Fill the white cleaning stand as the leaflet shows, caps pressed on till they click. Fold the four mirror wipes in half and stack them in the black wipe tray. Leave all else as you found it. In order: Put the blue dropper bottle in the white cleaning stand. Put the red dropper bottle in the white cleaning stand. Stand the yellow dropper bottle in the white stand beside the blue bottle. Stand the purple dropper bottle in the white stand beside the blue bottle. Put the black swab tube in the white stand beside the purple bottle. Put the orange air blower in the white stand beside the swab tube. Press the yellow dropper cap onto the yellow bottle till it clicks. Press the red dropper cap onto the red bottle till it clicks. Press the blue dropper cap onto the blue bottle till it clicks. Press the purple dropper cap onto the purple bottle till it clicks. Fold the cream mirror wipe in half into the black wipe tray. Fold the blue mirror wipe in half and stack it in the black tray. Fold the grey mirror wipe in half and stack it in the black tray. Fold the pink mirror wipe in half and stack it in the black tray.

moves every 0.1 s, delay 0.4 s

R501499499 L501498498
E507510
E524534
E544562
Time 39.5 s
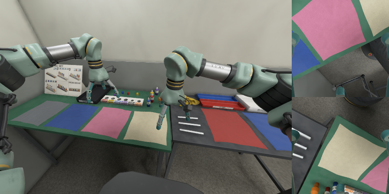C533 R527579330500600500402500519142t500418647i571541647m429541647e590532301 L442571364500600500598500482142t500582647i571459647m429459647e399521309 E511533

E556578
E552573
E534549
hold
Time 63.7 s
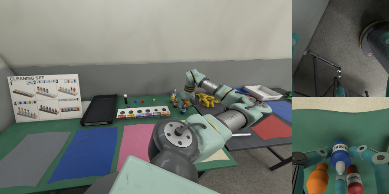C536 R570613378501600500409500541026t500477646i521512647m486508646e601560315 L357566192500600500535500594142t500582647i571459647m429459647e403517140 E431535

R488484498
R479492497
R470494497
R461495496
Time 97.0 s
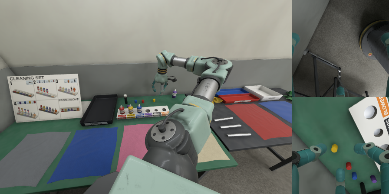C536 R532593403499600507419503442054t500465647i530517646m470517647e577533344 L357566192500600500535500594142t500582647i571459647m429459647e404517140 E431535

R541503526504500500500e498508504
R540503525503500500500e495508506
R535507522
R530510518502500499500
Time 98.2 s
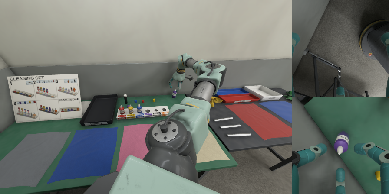C536 R565600426499599514419507442054t500465647i530517646m470517647e575539348 L357566192500600500535500594142t500582647i571459647m429459647e404517140 E431535

R500510499t500502500i498499500m502499500
R500514500t500504499i496498499m505497499
R500517500t500499500i500500501m499500500
R500519500t500499500
R500518499
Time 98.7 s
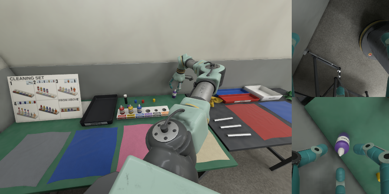C536 R565601426499599514419507442048t500468646i528516646m472516646e575540348 L357566192500600500535500594142t500582647i571459647m429459647e404517140 E431535

R500516499
R500511499
R500508499
hold
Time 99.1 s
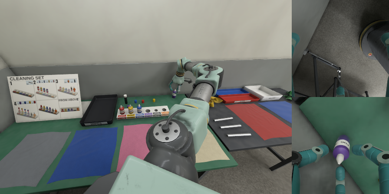C536 R565608426499599514419507442047t500468646i527516647m473515646e575543348 L357566192500600500535500594142t500582647i571459647m429459647e404517140 E431535

hold
hold
hold
Rt500504500i495497499m504498500
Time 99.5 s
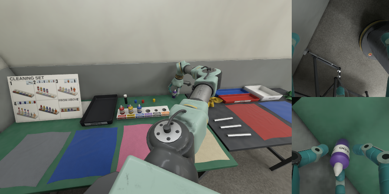C536 R565613426499599514419507442048t500468646i528516647m472516646e574545349 L357566192500600500535500594142t500582647i571459647m429459647e404517140 E431535

hold
Rt500504500i495497500m504498500
Rt500504500i496498500m504498500
Rt500504500i496498500m504498500
Rt500504500i496497500m504498500
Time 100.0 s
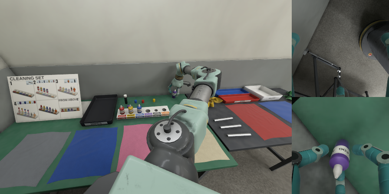C536 R565613427499599514419507442042t500471646i525514646m474514646e574545349 L357566192500600500535500594142t500582647i571459647m429459647e404517140 E431535

Rt500504500i496498500m504498500
Rt500504500i496498500m504498500
Rt500499500i501500500m504498500
Rt500502499i496497498m503498498
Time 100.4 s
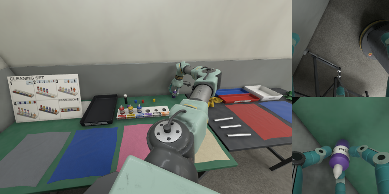C536 R565613427499599514419507442032t500476646i520512647m479512646e574545349 L357566192500600500535500594142t500582647i571459647m429459647e404517140 E431535

Rt500507497i490494495m508495496
Rt500509497i488494495m508495496
Rt500508497i490495495
R501498499i490495496
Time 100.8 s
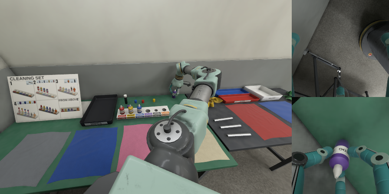C536 R565613427499599514419507442030t500476647i520511647m481511647e574545349 L357566192500600500535500594142t500582647i571459647m429459647e404517140 E431535

Rm509495496
Ri491494496
hold
hold
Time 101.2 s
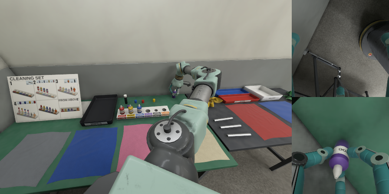C536 R565613427499599514419507442027t500478646i518511646m481511646e574545349 L357566192500600500535500594142t500582647i571459647m429459647e404517140 E431535

R500490497
R499481495
R498471492
R495467489e507487492
R492472485
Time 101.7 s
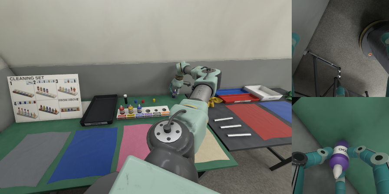C536 R565613427499599514419507442027t500478646i518510646m481511646e574545349 L357566192500600500535500594142t500582647i571459647m429459647e404517140 E431535

R488481482
R482490478
R476493475
R470494471
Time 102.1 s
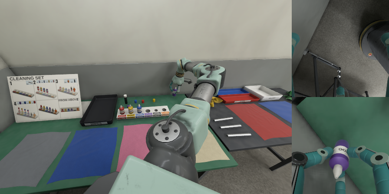C536 R564604424499599514419508442027t500478646i518510646m481511646e577540346 L357566191500600500535500594142t500582647i571459647m429459647e404517140 E431535

R466494469
R462495467499500501500e506499494
R459496465
R457496464499500500500
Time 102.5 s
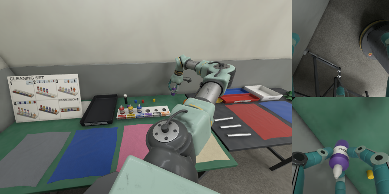C536 R557600417499599514419508442027t500478646i518510646m481511646e582537341 L357566192500600500535500594142t500582647i571459647m429459647e404517140 E431535

R455496464
R454497463
R455498463
R457498464e490505511
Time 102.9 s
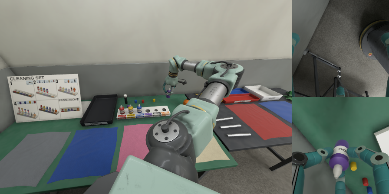C536 R544599405499599514419507442027t500478646i518510646m481511646e584536339 L357566192500600500535500594142t500582647i571459647m429459647e404517140 E431535

R459498465
R461500466499500501500
R463503468
R468506471
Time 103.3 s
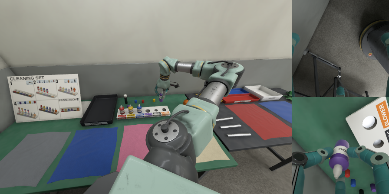C536 R527599392500599514419508442027t500478646i518510646m481511646e582536340 L357566192500600500535500594142t500582647i571459647m429459647e404517140 E431535

R473509475
R480508481
R486506486
R493503492
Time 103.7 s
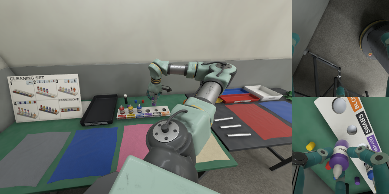C536 R513599381499599513419507442027t500478646i518510646m481511646e578538345 L357566192500600500535500594142t500582647i571459647m429459647e404517140 E431535

hold
hold
hold
R500500499
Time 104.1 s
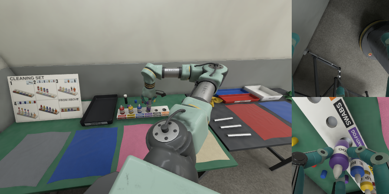C536 R506602374499599513419507442027t500478646i518510646m481511646e575539348 L357566192500600500535500594142t500582647i571459647m429459647e404517140 E431535

R500501499
R500503499
R500505499
R500506499
R500507499
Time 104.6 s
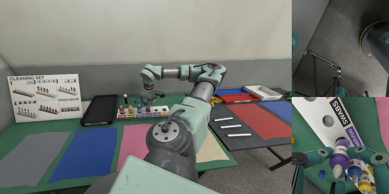C536 R506603374499599513419507442027t500478646i518510646m481511646e575539348 L357566192500600500535500594142t500582647i571459647m429459647e404517140 E431535

R501507499
R501508499
R501507499
R501506499
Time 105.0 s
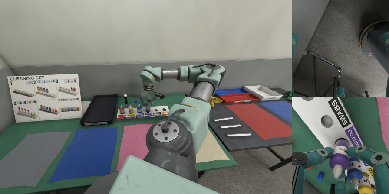C536 R506606374499599513419507442027t500478646i518510646m481511646e574540348 L357566192500600500535500594142t500582647i571459647m429459647e404517140 E431535

R500504499
R500502499
hold
hold
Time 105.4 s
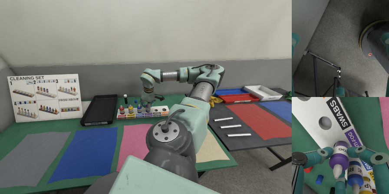C536 R506609374499599513419507442027t500478646i518510646m481511646e574540349 L357566192500600500535500594142t500582647i571459647m429459647e404517140 E431535

hold
Rt500504499i495497498m504497498
Rt500499500i499500500m501500500
Rt500498500i501501500m499501500
Rt500497500i502501500m498501500
R501499499t500497500i503502500m497502500
Rt500493500i508505500m493504500
Rm493504500
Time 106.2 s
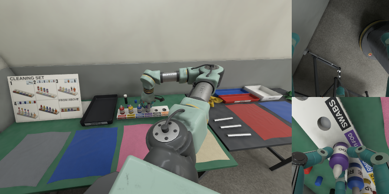C536 R506610374499599513419507442031t500476646i520511647m480512646e574541349 L357566192500600500535500594142t500582647i571459647m429459647e404517140 E431535

Rt500495500
hold
hold
hold
hold
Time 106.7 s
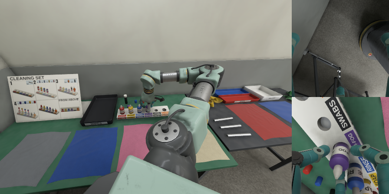C536 R506610374499599513419507442046t500469646i527515647m474515646e574541349 L357566192500600500535500594142t500582647i571459647m429459647e404517140 E431535

R501490498
R501480497e499500500
R501468497
R500462497
R498466499499500500500
R495474503498500499500
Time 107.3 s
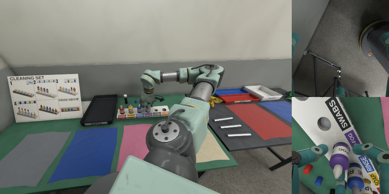C536 R506608374499599513419507442049t500468647i528516647m472516646e574540348 L357566192500600500535500594142t500582647i571459647m429459647e404517140 E431535

R485484511496500499500
R473489520495500500500
R461493529494500500500
R455494534494500500500
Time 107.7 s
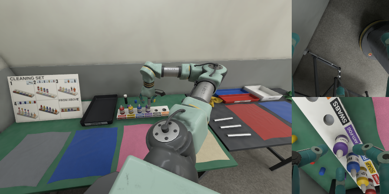C536 R506597374499599512419506442049t500468647i528516647m472516646e574538348 L357566192500600500535500594142t500582647i571459647m429459647e404517140 E431535

R453496535494500500500
R454498533495500500500
R455500531
R456502529
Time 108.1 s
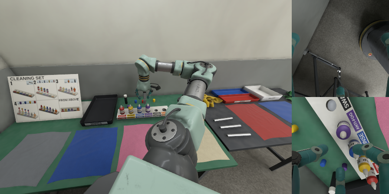C536 R495593381500600506419503442049t500467647i528516647m472516646e560542358 L357566192500600500535500594142t500582647i571459647m429459647e404517140 E431535

R457504527e440523513
R459505525e445511509
R467506521e457502505
R476508516e468500503
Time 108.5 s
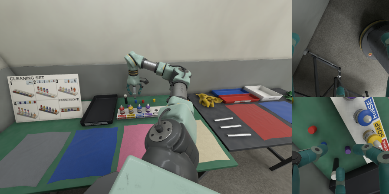C536 R479593393500600500419500442049t500467647i528516647m472516646e539554366 L357566192500600500535500594142t500582647i571459647m429459647e404517140 E431535

R486510509e480500502
R492511504e490503500
R497508501e495503500
hold
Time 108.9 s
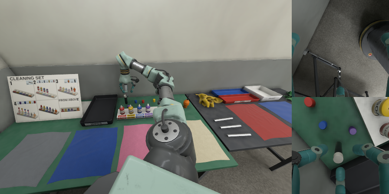C536 R465596402500600499419500442049t500467647i528516647m472516646e523557368 L357566192500600500535500594142t500582647i571459647m429459647e404517139 E431536

hold
hold
hold
hold
